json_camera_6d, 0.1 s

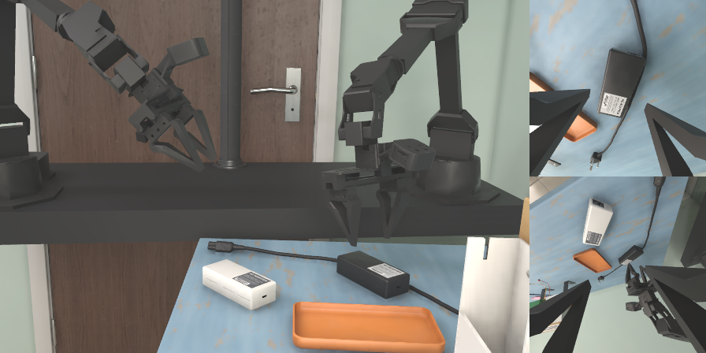R -86 -28 800, 68 73 6, 17 -24 96, 66. L 161 87 837, 8 99 8, 84 -11 54, 66. Camera 356, 2 -97 -24
{"right": {"position": [-0.086, -0.028, 0.800], "rotation": [-0.713, 0.639, 0.288, 0.170, -0.241, 0.955], "gripper": 0.066}, "left": {"position": [0.161, 0.087, 0.837], "rotation": [-0.544, -0.025, 0.839, 0.835, -0.111, 0.539], "gripper": 0.066}}

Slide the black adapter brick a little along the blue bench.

{"right": {"position": [-0.086, -0.028, 0.800], "rotation": [-0.714, 0.639, 0.287, 0.170, -0.240, 0.956], "gripper": 0.066}, "left": {"position": [0.160, 0.103, 0.839], "rotation": [-0.540, -0.035, 0.841, 0.839, -0.108, 0.534], "gripper": 0.066}}
